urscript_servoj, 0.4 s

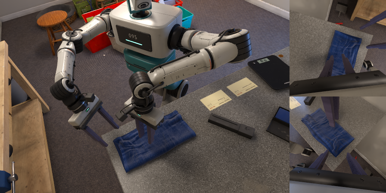R joints 100 -8 -99 40 -51 73 -56, 547 154 69, -8 49 -87, 99 17 0, 76. L joints -45 132 50 98 114 -79 35, 486 294 92, 10 1 -100, -5 -100 -1, 34. Torso joints 357. Camera 743 556 741, -48 -44 -75, -57 81 -11
servoj([1.7525, -0.1379, -1.7354, 0.6977, -0.8880, 1.2764, -0.9759]) # right
rq_move(104) # right
servoj([-0.7876, 2.3056, 0.8708, 1.7085, 1.9851, -1.3783, 0.6180]) # left
rq_move(187) # left
set_torso([0.357])

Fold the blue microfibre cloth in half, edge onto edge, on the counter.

servoj([1.7537, -0.1374, -1.7345, 0.6985, -0.8872, 1.2777, -0.9754]) # right
servoj([-0.9306, 2.5118, 0.8991, 1.3917, 2.0035, -1.3138, 0.7518]) # left
rq_move(90) # left
